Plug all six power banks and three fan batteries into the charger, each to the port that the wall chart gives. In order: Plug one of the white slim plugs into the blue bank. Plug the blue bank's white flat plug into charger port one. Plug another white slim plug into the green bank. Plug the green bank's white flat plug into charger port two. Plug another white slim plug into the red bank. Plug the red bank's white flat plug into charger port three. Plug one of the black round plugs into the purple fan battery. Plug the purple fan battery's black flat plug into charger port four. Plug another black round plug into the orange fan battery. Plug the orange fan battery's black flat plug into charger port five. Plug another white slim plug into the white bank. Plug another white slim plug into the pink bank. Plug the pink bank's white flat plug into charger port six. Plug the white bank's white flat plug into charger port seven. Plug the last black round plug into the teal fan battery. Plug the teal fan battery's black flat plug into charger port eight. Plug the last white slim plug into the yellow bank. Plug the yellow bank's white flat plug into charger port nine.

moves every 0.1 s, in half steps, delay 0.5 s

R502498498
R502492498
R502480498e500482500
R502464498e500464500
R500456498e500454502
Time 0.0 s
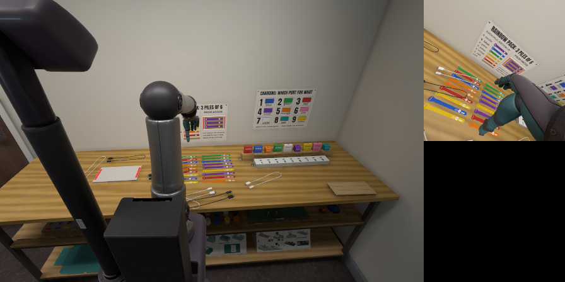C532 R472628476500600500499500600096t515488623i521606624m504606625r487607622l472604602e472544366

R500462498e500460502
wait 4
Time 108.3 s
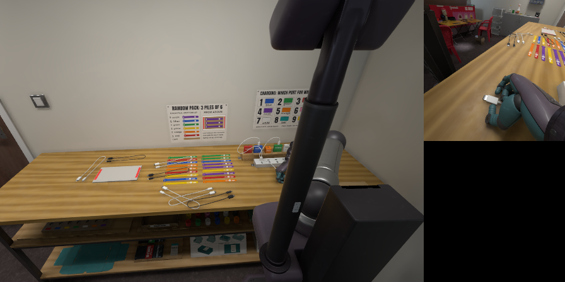C532 R612708466513587452404500473015t518526606i517568608m506543574r490540566l479539560e634613431

hold
Rt499502500i500495500
Rt499503500i500495500
Rt500501499i501497499
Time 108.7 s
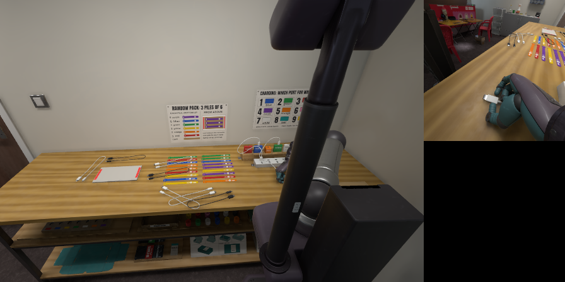C532 R612708466513587452404500473009t518529606i518564608m506543574r490540566l479539560e634613431

Rt501509496i502491495m500500498r500500498l500500498
Rt501515492i503485491m500500497r500500497
R500498498t502516492m500500497l501500497
R500492498i502484490m500500497r500500497
R498482498502500500500t501517492i502483490m500500497r500500497l501500497
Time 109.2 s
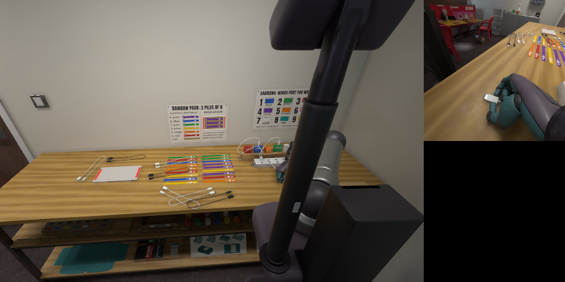C532 R612708466513587452404500473006t518531606i518560608m506543574r490540566l479539560e634613431

R496464504512502503500t500513494i500486493m500500497r500500497
R495444510526502507500t500508496i500490495m501500497r500500497l500500498
R491424523547504511500m501500497r500500497l500500498
R486410531563506517500t501511494i503488493m500500497l500500498
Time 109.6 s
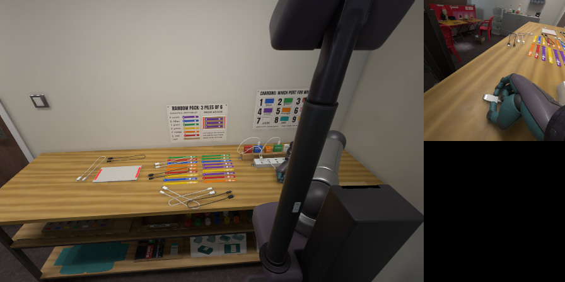C532 R612708467513587452404500473004t518532606i520560608m506543571r490540564l479539558e634613431

R480404541571508518500t501513493i503487492m500500497r500501498l500501498
R477408549575508518500t501514492i502485491m500501498
R475416555577508518500t501516491i500483489r499501498l500501499e555440407
R473426560579508518500t502518490i500482488m500501499r499501499l500501499
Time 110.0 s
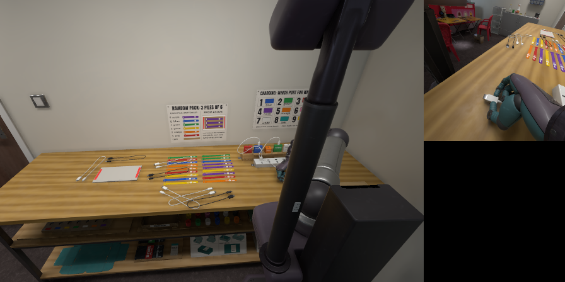C532 R612704467512589457404500474004t518532607i518560609m506544567r490540560l479539555e636608429

R474440566579508518500i502481487
R472454572581510516500t503519489r500502499l500501499
R470478582581510516500
R469498590581510514500
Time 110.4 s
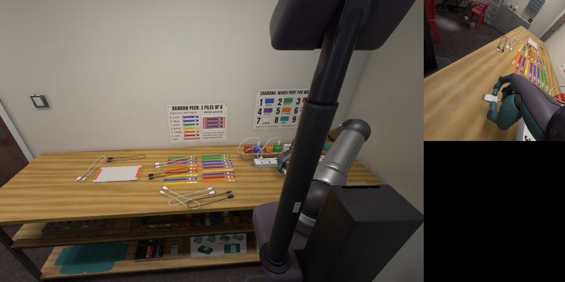C532 R609691475502600491403500477004t518533606i522560608m507544564r491541558l479540552e644592416

R469516598581508514500
R469528600579508512500
R471532592571508510500
R476528575556508507500
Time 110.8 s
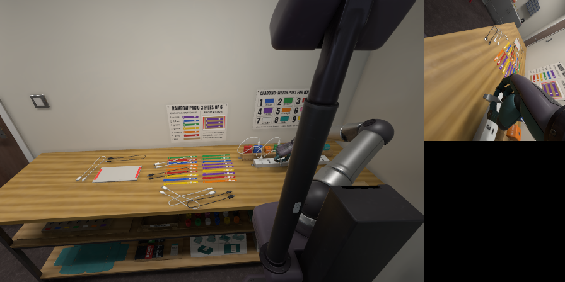C532 R604681487494594533402500481005t518533607i518560609m507545563r490542556l478541551e652588404

R485520547538506504500
R491512525
Rt501517490i504483489
Rt501513493i503487492m500501499
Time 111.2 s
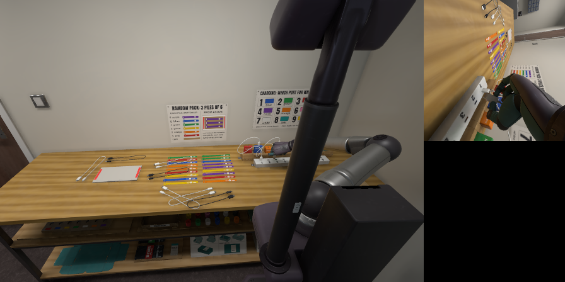C532 R599681503490571570401500486005t519533607i518560608m507545563r490543556l478542551e661605400

Rt500509495i502490495r500501499
R498500498
hold
hold
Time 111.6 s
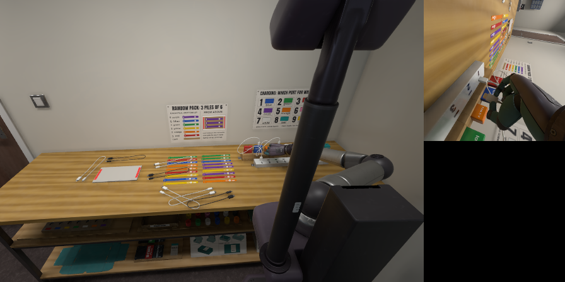C532 R596684514491551585401500489005t519533607i518560608m507545563r490543556l478542551e663625399

hold
hold
hold
hold
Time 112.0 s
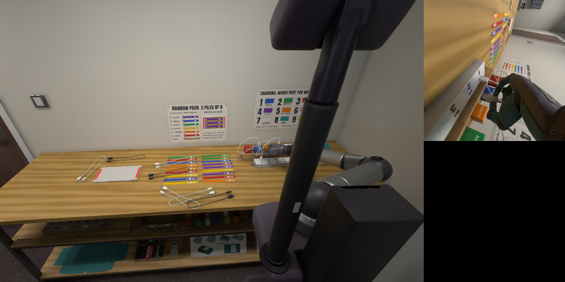C532 R596684514491550586401500489005t518533607i519560609m507546562r490544555l478542551e663626399

hold
R500512498
R500526498
R500538498502502498500
R500538500
R500532500e498534498
R500522500e498530498
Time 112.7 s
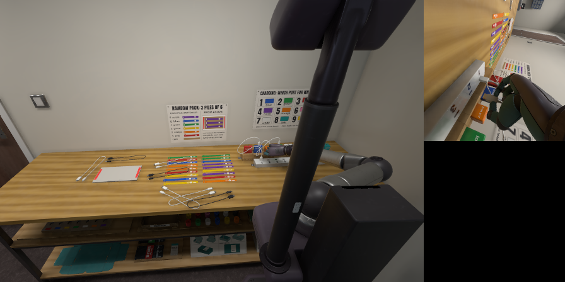C532 R596684514491550586401500489005t518532607i518560609m507546562r490544555l478542551e663626399

R500514498e500526494
R500508498e500516496
R500506498e500512496
R500504498e500506498
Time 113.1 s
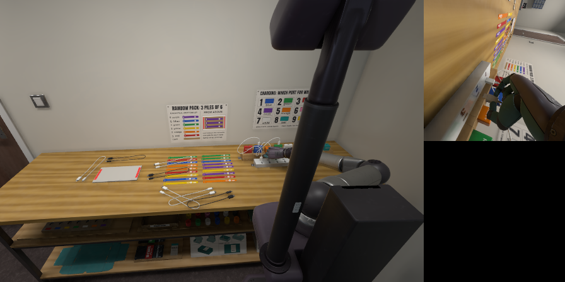C532 R596689514492550586401501490005t518532607i518560609m507546562r490544555l478542551e663630399

R500504498e500506498
R500506498e500506498
R498506498e498504502
R498506498e498504502
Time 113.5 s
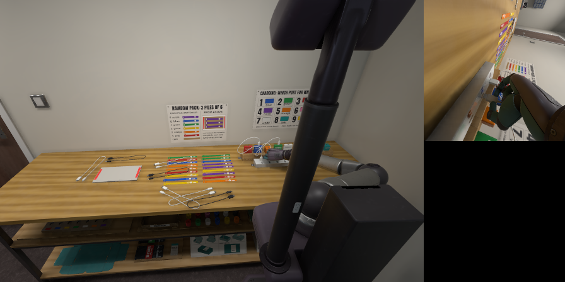C532 R596692514492549587400501490005t518532607i518560609m507546562r490544555l478542551e663634399

Rt501510495i502489494m500499501r500499500e498504502
Rt501512494i502487493
Rt502513493i503486491
Rt502515492i504484490
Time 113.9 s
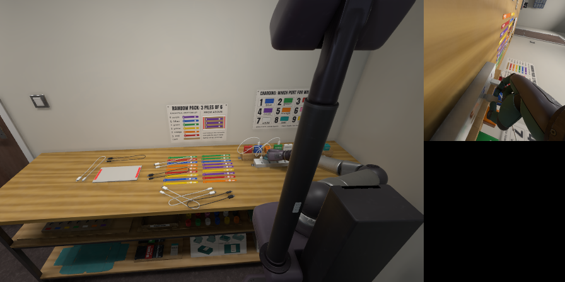C532 R596693515492549587400501490005t518533607i518560609m507546562r490544555l478542551e663636399

Rt502517491i504483489
Rt502519489i504481487
R500502498500502502500
R502506498500502508500
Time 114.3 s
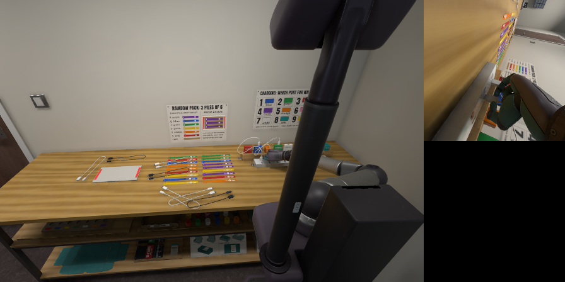C532 R596693514492549587400501490005t518533606i518560609m507545563r490543555l478542551e663636399

R504510498499500516500
R506514500499500518500
R506518500499500516500
R504520500499500512500
R504520500
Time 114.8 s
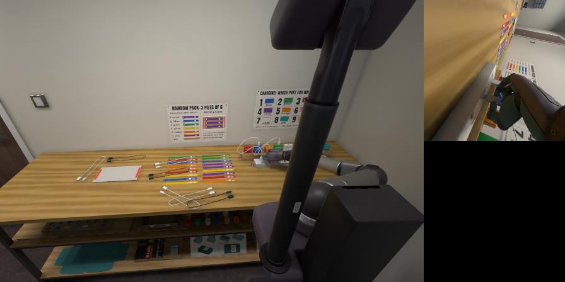C532 R596693514492549587400501490005t518533606i518560609m507545563r490543555l478542551e663636399

R504524500
R502524500500500502500
Rt507518490
R502516500500500498500
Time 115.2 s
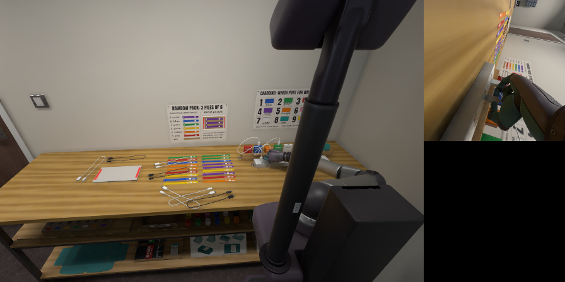C532 R596694514488549586401492491004t516533606i519560609m507545563r490543555l478542551e662642397

R502506500501500490500
R500496500501500482500
R500492500501500484500t504519490
hold
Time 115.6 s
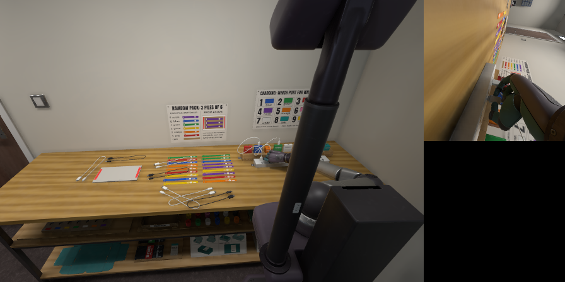C532 R596696514486549586401489490004t514534606i519561609m507545563r490543555l478542551e662646396

Rt502517490i503482488
R500496498t501515492i502484490m500500499
R500496498t501516491i503482489
Rt501518490i503481488
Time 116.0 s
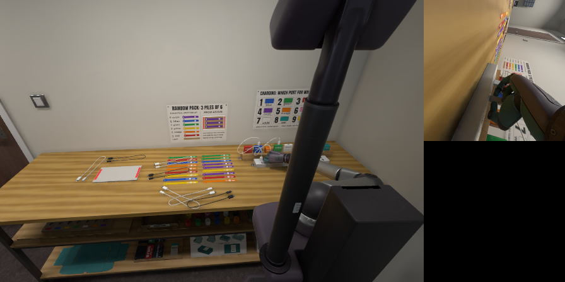C532 R596697514488549586401492490004t517533606i519560609m507545563r490543555l478542551e662644397

Rt502519489i503480487
Rm500500501
Rt501515492i503484491
Rt500510495i502488494m500501500r499501499
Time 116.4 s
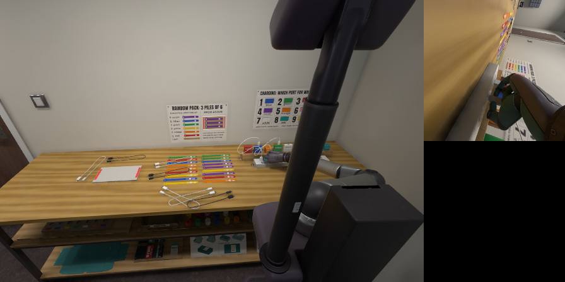C532 R597696514490549586401497490004t518533606i519560609m507545563r490543555l478542551e662641397

Rt500509496i502490495r499501500
R500502498
R500504498500500498500
Rt500510495i502489494m500499500
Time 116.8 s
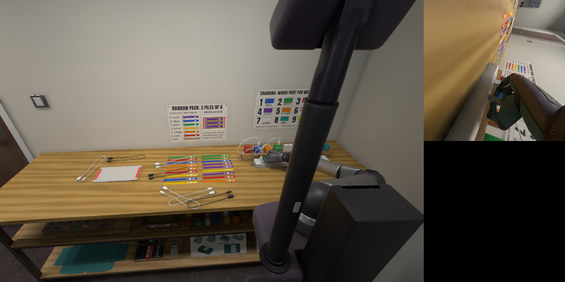C532 R597696514490549586401497490004t518533607i518560608m507545562r490543555l478542551e662641397

Rt500512494i502487493
Rt501514492i503485491
R500504500t502516491i504483490
Rt502518490i504482489
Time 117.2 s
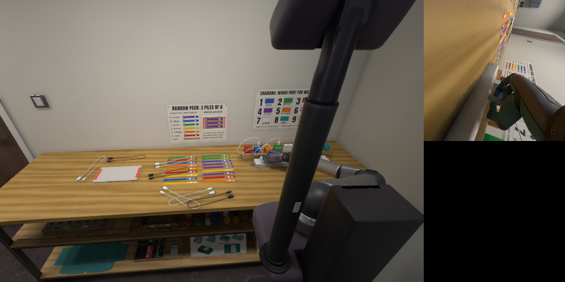C532 R597696514490549586401497490005t518533607i518560609m507546562r490544555l478542551e662641397

Rt502519489i504480487
hold
hold
hold
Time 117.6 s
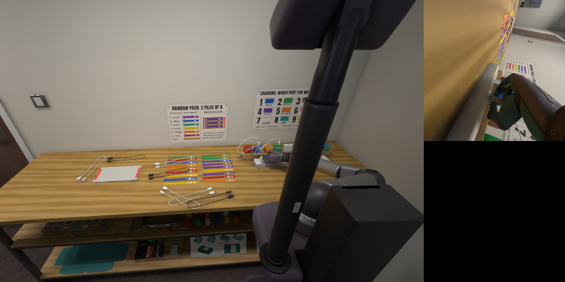C532 R597696514490549586401497490005t517533607i518560609m507545562r490544556l478542551e662641398

Ri503481488
R502502498t501509496i501490495
R502498498t500499500i500499500
Rt500497500i500502500
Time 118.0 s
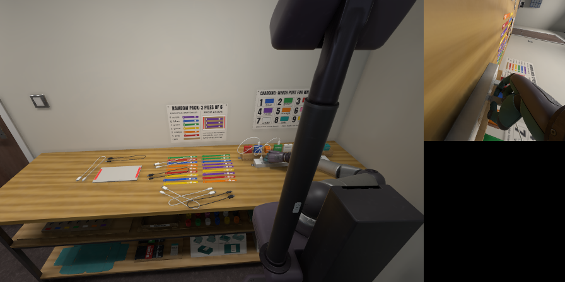C532 R596696514490549586401497490005t517533606i519560609m507545562r490544556l478542551e662641398

Rt500495502i500505500
R500488500502502498500t500496500
R498478500t500498500i500503500
R496470500502504496500m500499505r500499502l500499501
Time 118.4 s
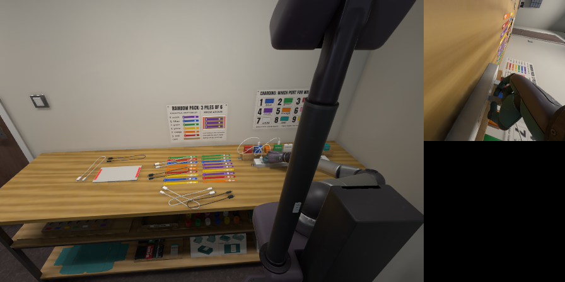C532 R596696514490549586401497490005t517533606i518560609m507545562r490544556l478542551e662641398

R496468500i499501499m500498507r501497504l501498505
R496476500500502496500m500499509r500498507l500498504
Ri499500499r500499504l501499506
Rt501500500m500501504
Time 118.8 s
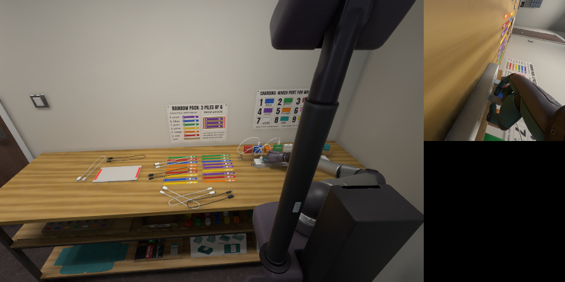C532 R597696515491549586400498491011t517528607i518564609m507545562r490544556l478542551e662640398

Rm500500503r500500502l501499504
Rl500500502
Rr500500502l500500501
Rt500505499i501495500r500499503
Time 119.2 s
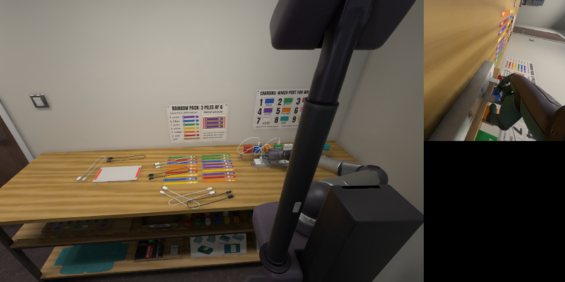C532 R597692515493549587400500492011t517528607i518566608m507543569r490541560l478540554e663635398

hold
R498498500t500504500i501495500
Rt500502500i500495500
Ri500495500
Rt500500499i500497499
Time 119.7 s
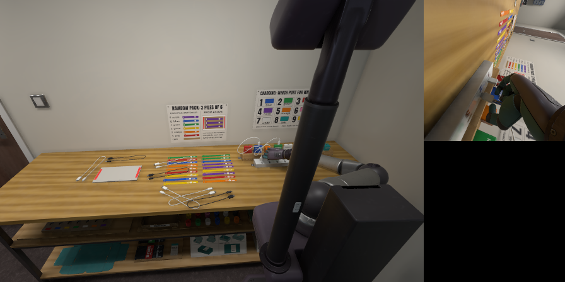C532 R596691515493549587400500492012t518528607i517566608m507543574r490541564l478539559e663634399

R498500498t501507496i502492495m500500498r500501498l501500498
R500506498t502514492i503487491m500500497r500500497
R500510498t502516491i503485490m500500497r500500497l501500497
R500516496t502518490i503483489m500500497r500500497
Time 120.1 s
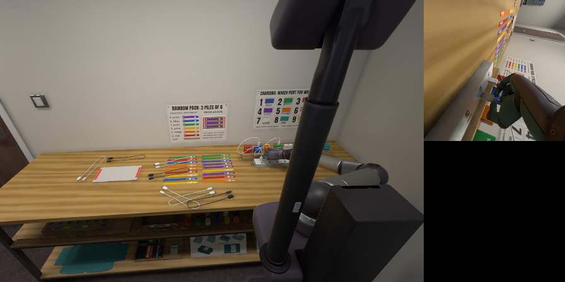C532 R596691515493549587400500492004t517532607i518560608m507543574r490540566l478539559e663634399

R500520496m500500497r500500497l501500498
R500524496i503483488m500500497r500500497l500500498
R500524496m500500497r500500497l500500498
R500526496
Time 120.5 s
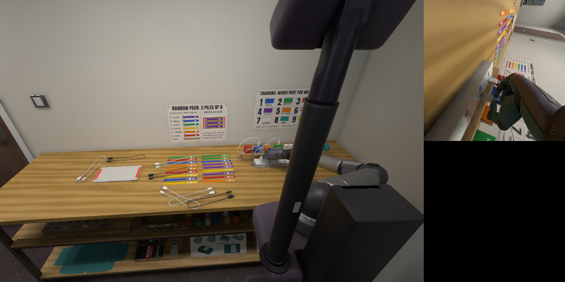C532 R596691515494549587400500492004t517532606i518559608m507543573r490540564l479539558e663634399

R498524496t506517489m500500497r500501497l500501498
R498510498
R498502498
R498500498m500501498r500501499l500501499
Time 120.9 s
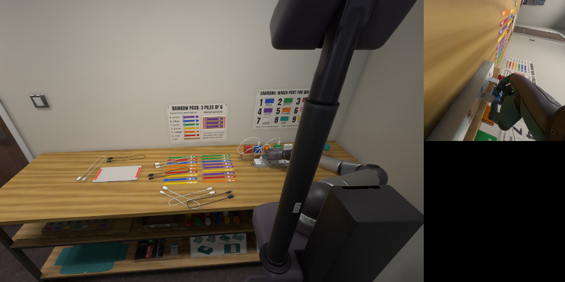C532 R596692515494549587400500493004t514533607i519559608m507543569r490540561l479539555e663636399

hold
hold
Rm500501499r499501499l500501499
hold
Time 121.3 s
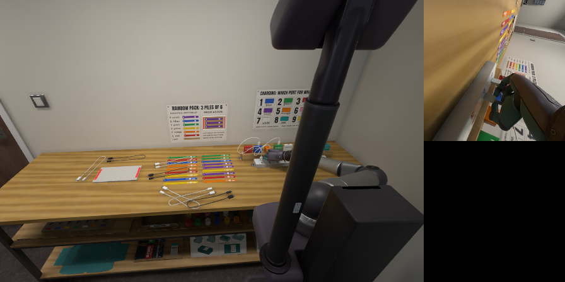C532 R597693515494549587400500493004t514533606i518560608m507543565r490541558l479540553e663637399

hold
hold
R500498498500500500500
hold
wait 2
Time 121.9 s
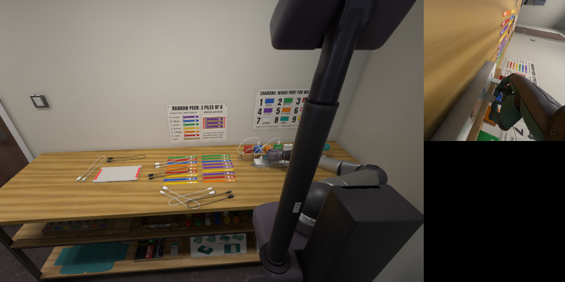C532 R597693515494549587400501492004t515533607i519560608m507545563r490542556l478542551e663636399

Rt504515491i503485490r500501500
Rt501507497i501493497
Rt500499500i500501500r500499500
R498500498t500497500i500503500r500499500
Rt500495500i500505500
hold
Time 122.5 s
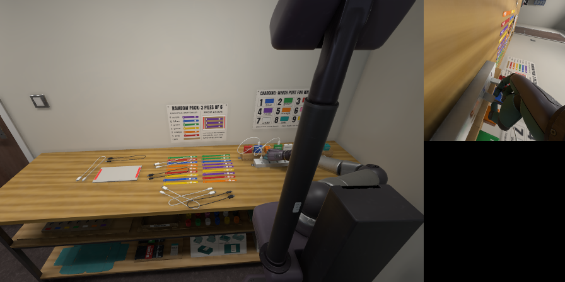C532 R597693515494549587400501492004t515533607i519560608m507545563r490542556l478542551e663636399

Rt501499500i500503500m500499502r500500501l500499501
Rm500499505r500498503
Rt502501500m500498507r500499506l500499504
Rm500499507l501497504
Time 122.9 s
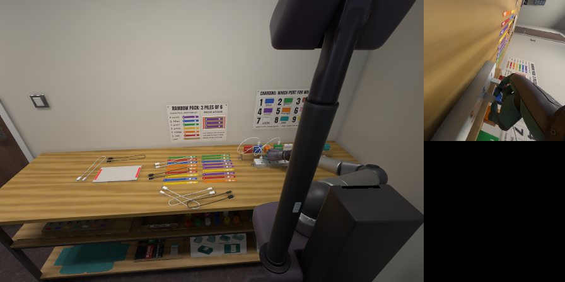C532 R597693515494549587400501492007t515531607i518562608m507545563r490542556l478542551e663636399

Ri499500500m499500506r500500503l501498505
R499494490r500500502l501499504
R499488480r500500502
R492474468498498500500m500500501r500500502
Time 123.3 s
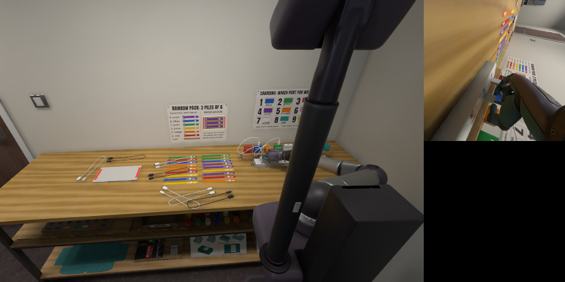C532 R597693515494549587400501492011t516529607i518565608m507544566r490540558l478541552e663636399

R482460461492496496500r500500502l500500501
R461440452484490493500r500500502l500500501
R441422445477486487500
R423412444469480482500
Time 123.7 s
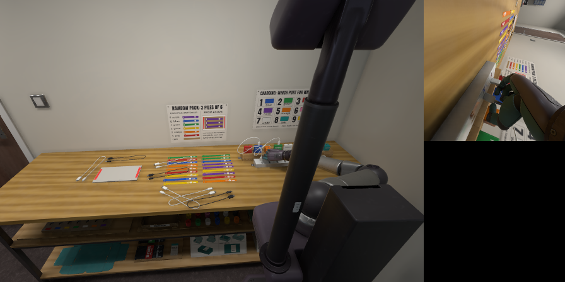C532 R597693514494549587400500492010t517529607i517565608m506543573r490540563l479539558e663636398

R409408449465478478500
R399408455463478474500
R394410460460480472500
R392410464460484470500
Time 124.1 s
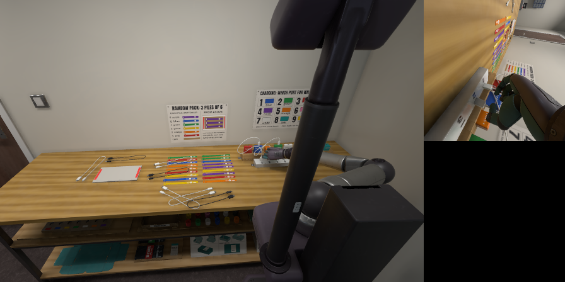C532 R593686508492554584401502489010t517529607i517565608m506543574r490540566l478539559e664627397

R390408468458490468500
R390410474454506468500
R395412480450522471500
R407418489451540475500
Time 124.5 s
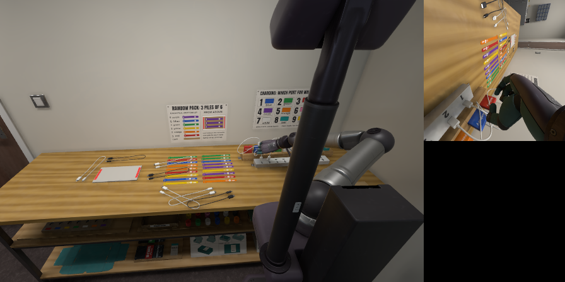C532 R579673500490569571403511476010t517529607i517565608m506543574r490540566l478539559e656597405

R422424498451552481500
R434434504453562487500
R442440507454566493500
R448446509454568497500
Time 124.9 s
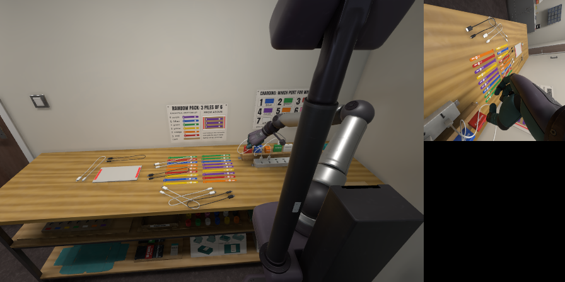C532 R562660495501585552407520469010t517529607i517565608m506543574r490540566l478539559e633573412

R453448511456568500500
R459454510460562502500
R468462508466552504500
R478474505476534503500
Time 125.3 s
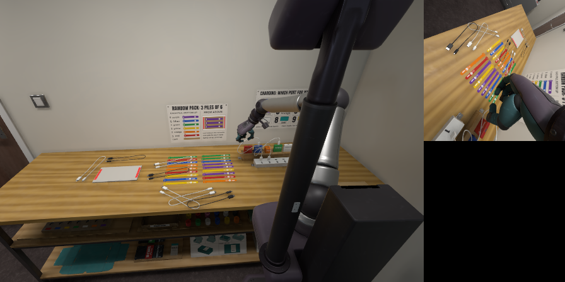C532 R550649494521595524403524490010t517529607i517565608m506543574r490540566l478539559e610562416

hold
hold
hold
hold
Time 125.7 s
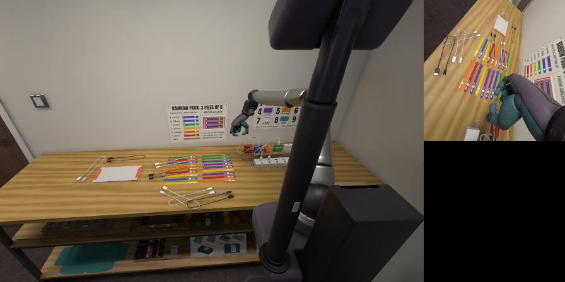C532 R543641494524597493405525519010t517529607i517565608m506543574r490540566l478539559e598562420

hold
hold
R504500498
R506500498
